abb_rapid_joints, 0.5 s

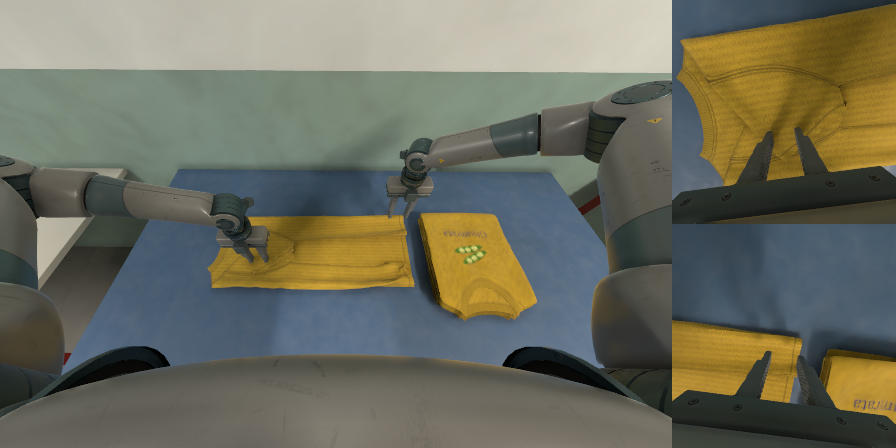R joints 93 34 -125 97 -93 57 -116, 602 -221 69, 1 0 -100, 0 -100 0, 46. L joints 80 50 -119 122 63 -64 81, 447 259 31, 0 -1 -100, 1 -100 1, 39. Torso joints 802. Base. Head 0 56. Camera 127 1 715, 56 0 -83, 0 -100 0
T_ROB_R: MoveAbsJ [92.5,34.3,-124.5,97.4,-92.9,56.5,-116.2], vmax, fine, tool0;
T_ROB_R: g_MoveTo 46.1;
T_ROB_L: MoveAbsJ [80.3,49.6,-118.5,121.9,63.3,-63.7,80.6], vmax, fine, tool0;
T_ROB_L: g_MoveTo 39.2;
Set_torso [802.0];
Set_base [0.0,0.0,0.0];
Set_head [0.0,56.0];

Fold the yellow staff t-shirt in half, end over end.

T_ROB_R: MoveAbsJ [92.3,34.2,-124.5,97.3,-93.0,56.4,-116.2], vmax, fine, tool0;
T_ROB_L: MoveAbsJ [82.9,47.9,-116.8,125.2,66.5,-67.0,83.5], vmax, fine, tool0;
T_ROB_L: g_MoveTo 42.2;
Set_head [0.2,56.0];
